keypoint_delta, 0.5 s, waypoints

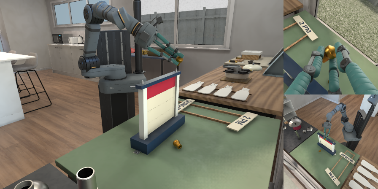R 154 118 821, 80 57 -18, 39 -73 -56, 27. Base. Camera 489, -1 32 95, 100 2 0

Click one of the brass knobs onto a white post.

R482507540540440511518469551
